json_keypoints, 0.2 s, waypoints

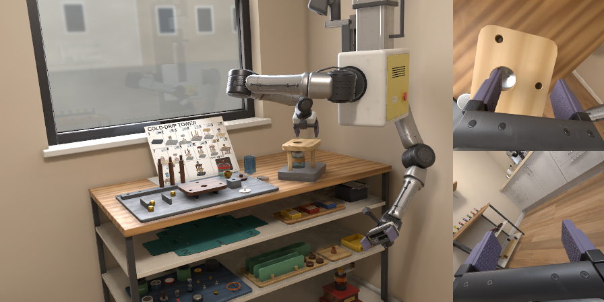R -98 238 682, -7 100 5, 85 8 -52, 94. L 322 -47 1001, 12 -47 -88, -97 -24 -1, 76. Base. Camera -595 1670 1344, 62 -76 -21, -78 -62 -6
{"right": {"points": [-89.4, 118.1, 675.7, -146.0, 233.0, 711.3, -49.2, 242.4, 651.8]}, "left": {"points": [307.6, 9.3, 1106.4, 276.0, -58.3, 1001.0, 368.8, -35.4, 1001.8]}, "base": [0.0, 0.0, 0.000]}

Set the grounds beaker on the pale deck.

{"right": {"points": [-89.4, 118.2, 675.8, -145.9, 233.1, 711.3, -49.1, 242.5, 651.9]}, "left": {"points": [330.5, 22.3, 1113.1, 305.9, -44.3, 1005.1, 395.3, -10.3, 1006.2]}, "base": [0.2, -0.1, 0.000]}
